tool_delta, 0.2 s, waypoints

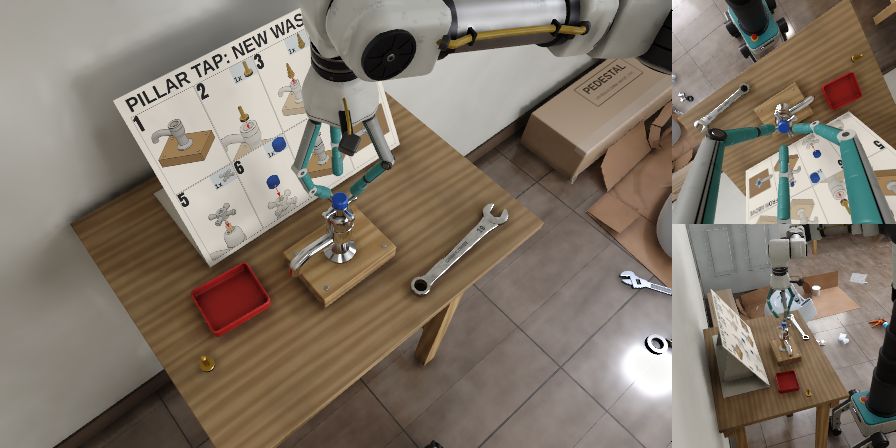R 3 584 434, 0 100 0, -92 0 40, 30, tips 0 -21 200, 19 11 200, -19 11 200. Base. Camera 1633, 0 85 53, 100 0 0

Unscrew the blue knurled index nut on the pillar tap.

R501500505500500558499t500500500i500500500m500500500 B500500500
